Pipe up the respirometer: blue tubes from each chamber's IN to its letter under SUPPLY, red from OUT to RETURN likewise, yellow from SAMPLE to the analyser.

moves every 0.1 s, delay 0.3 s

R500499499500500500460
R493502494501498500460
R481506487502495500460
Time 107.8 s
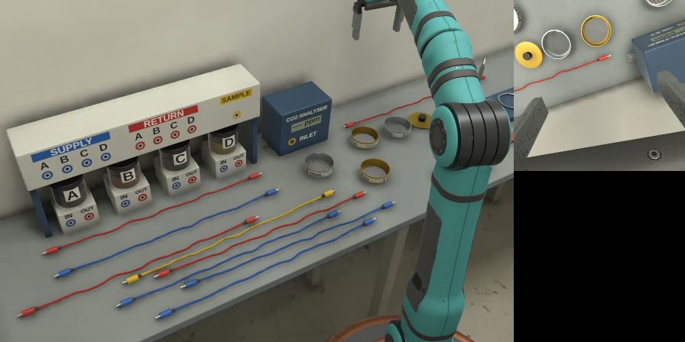C542 R574678582500600500407500463110

R467510477503492501460
R455513469503489502460
R448516464504487502473
R444517462504485502500
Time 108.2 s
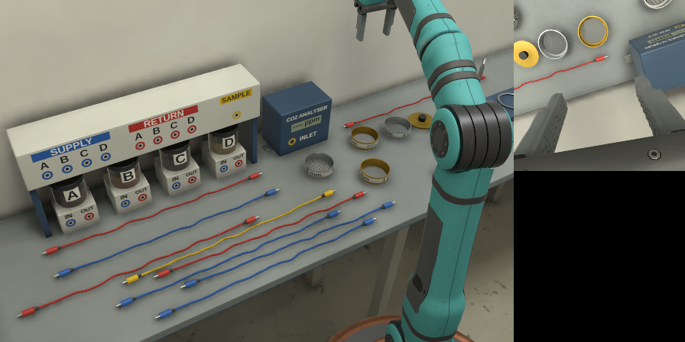C542 R571680580500600501408500460058

R443518461504485503500
R443518461504485503500
R443518461503486504500
R443517460503485504500
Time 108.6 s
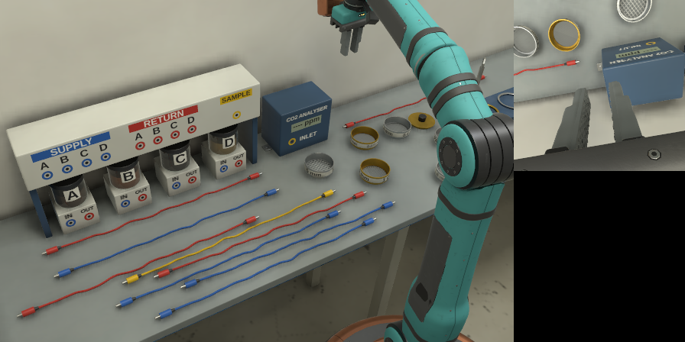C542 R554685568498600505416501446020

R443517461503485504500
R443517460503485504500
R443517461503485504500
R443517461503485504500
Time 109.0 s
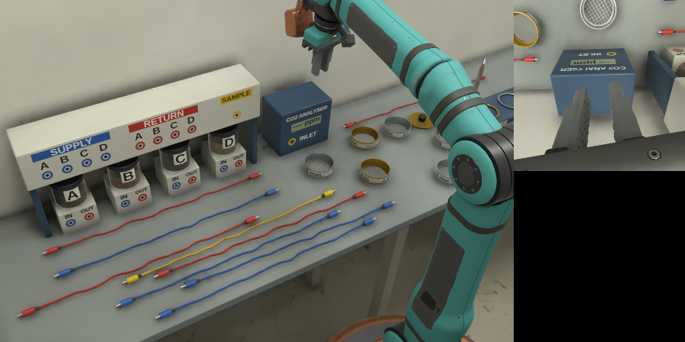C542 R534692555493599508426500433020

R443517460503485505500
R443517460502486505500
R443518460502486505500
R443518461502485505500
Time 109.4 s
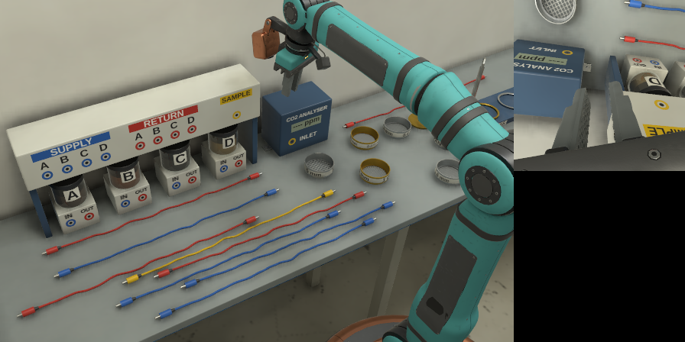C542 R515698541488599510439501421020

R443518461502485505500
R443517460502485505500
R443518460501485505500
R443518460501485505500
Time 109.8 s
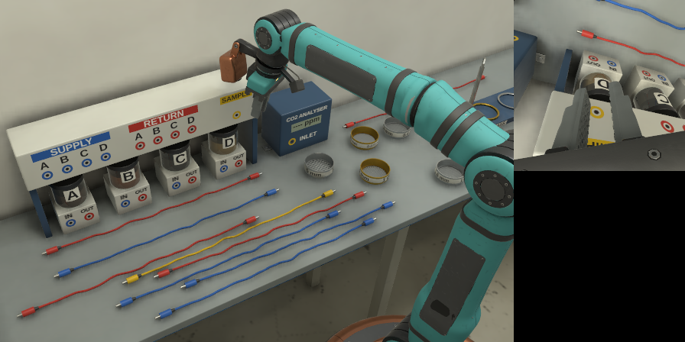C542 R496704528481598511454501411020

R442518461501485505500
R442517460501485505500
R443517460501485506500
R443518460500485506500
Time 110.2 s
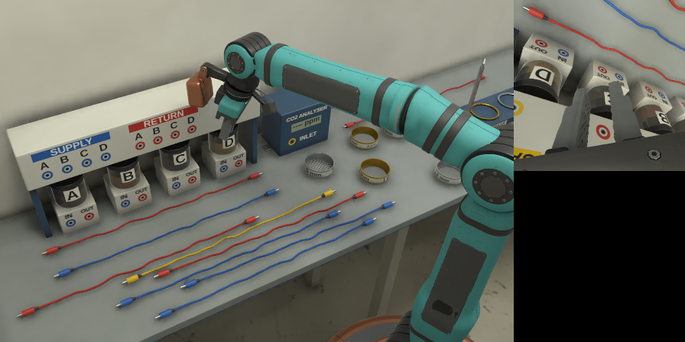C542 R477711515475596509470501405020

R443518460500484506500
R443518460500484505500
R443518460500485505500
R443517460500485505500
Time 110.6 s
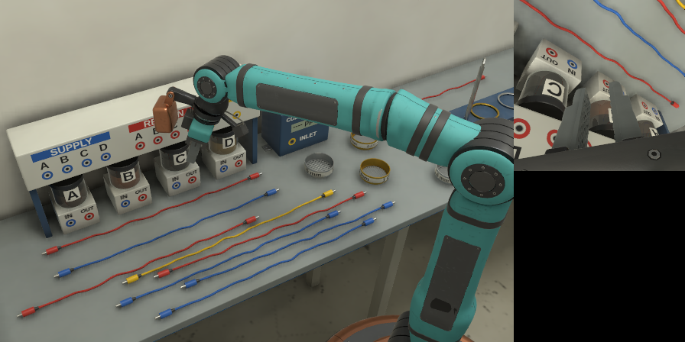C542 R457717501468595505487501401020

R443518460499485506500
R443518461499485506500
R443519461499485506500
R444522462499484505500
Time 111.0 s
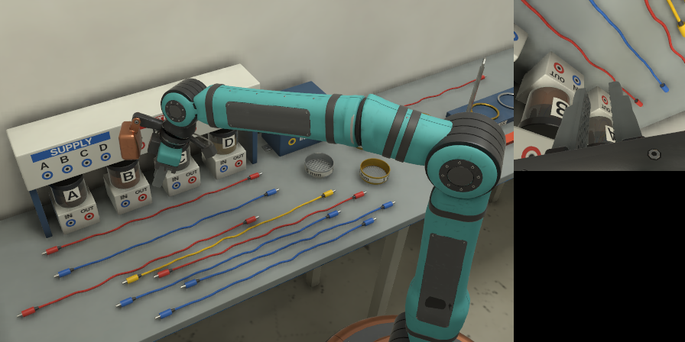C542 R438724487463593499505501400020

R445525462498484505500
R446528463498484505500
R449531464498485505500
R452534466498485505500
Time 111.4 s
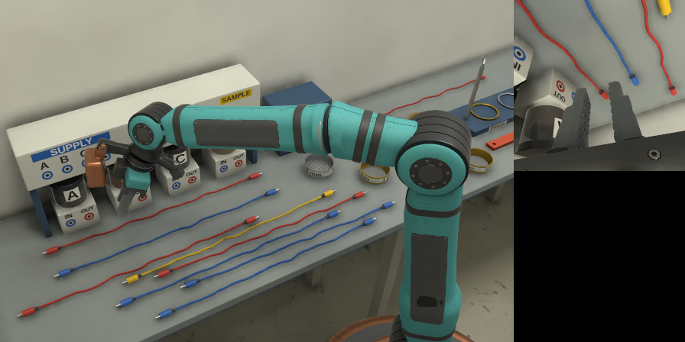C542 R419731474459591491523501403020

R459532471498487505500
R468528478498489504500
R480519486498493503500
R490509493
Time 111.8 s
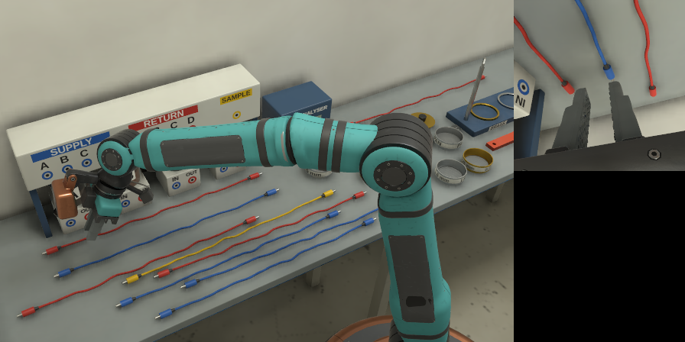C542 R402742461457588482540500408020

R497502497
hold
hold
hold
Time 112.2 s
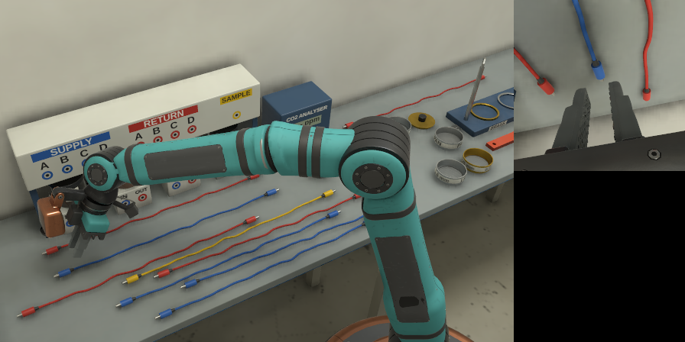C542 R395749457456587477547500412020

hold
R502497500
hold
R502497499
hold
R501498499
hold
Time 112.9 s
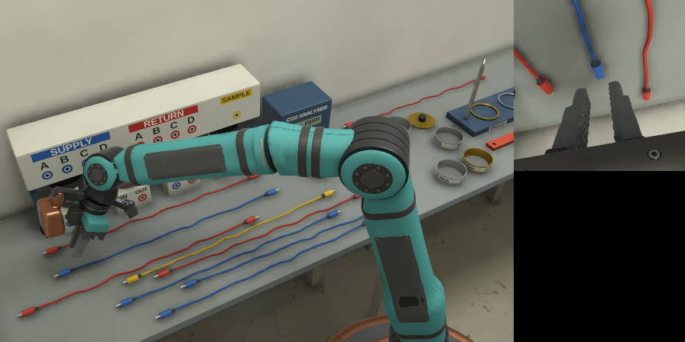C542 R395749457456586476547500412020

hold
R498503498498499505500
R494509496495499510500
R491514495492499515500
R489516495491499517500
R489516496491499518500
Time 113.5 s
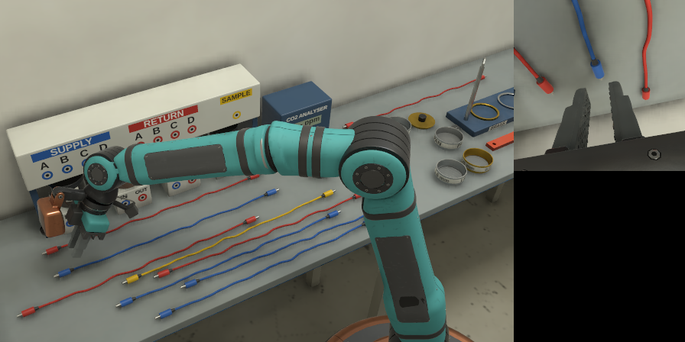C542 R394749457455586476547500412020

R490516496492499517500
R491515497493500514500
R492514496494500511500
R494513497496500507500
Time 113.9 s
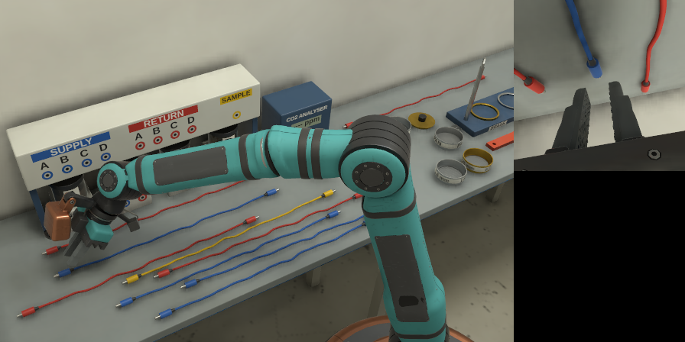C542 R391754455441574467549500413020

R495512496498500505500
R497508497
hold
hold
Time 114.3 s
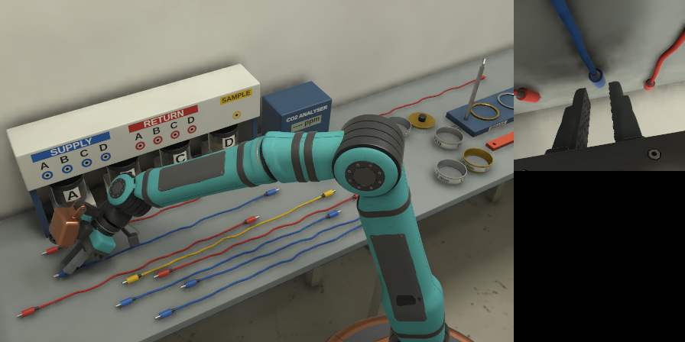C542 R387760454432562462549500413020

hold
R501499500
R501500500
R501502500
R501503499
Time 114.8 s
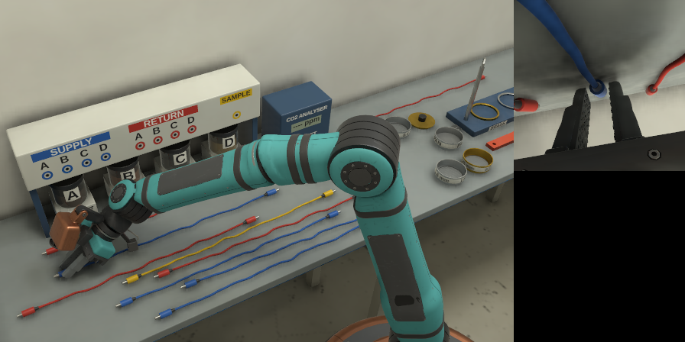C542 R387762453430560461549501413020

R501503499
R501498500
R501498499
hold
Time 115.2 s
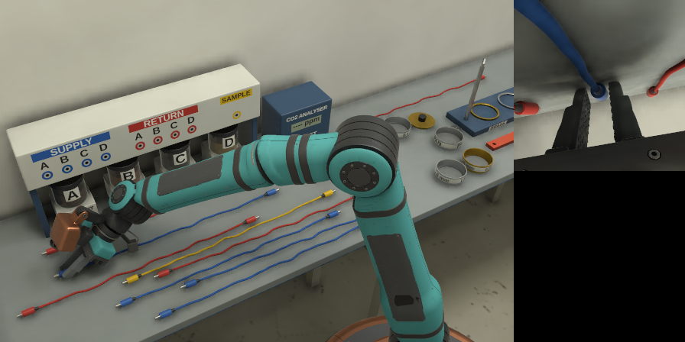C542 R386763453430560461549501413020

hold
hold
hold
R502498500500499500500
R503498500499499500479
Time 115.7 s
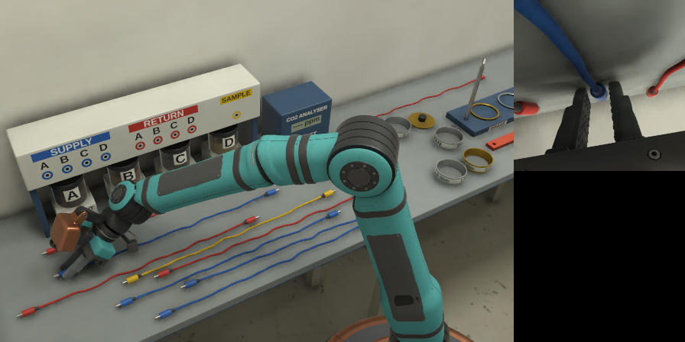C542 R386763453430560461549501413020

hold
hold
hold
hold
hold
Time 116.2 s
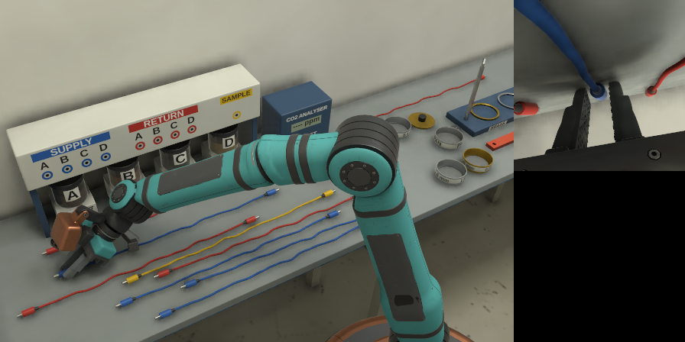C542 R387763453431560460550500413020

hold
hold
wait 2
R502486499500501500500
R502471499500502500500
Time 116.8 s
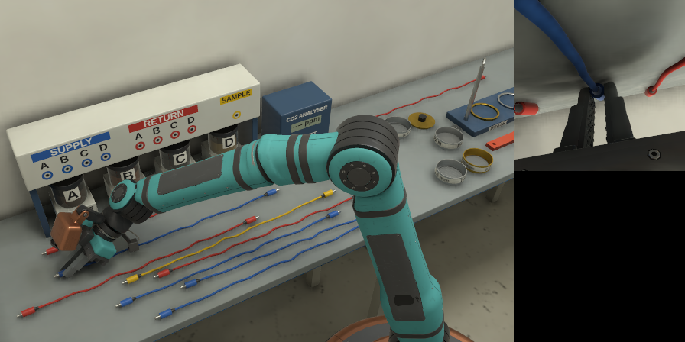C542 R387763453431560460550500413011

R504454497500506500500
R506445495500511500500
R509441492500517500500
R510441491501520500500
R511443491501522501500
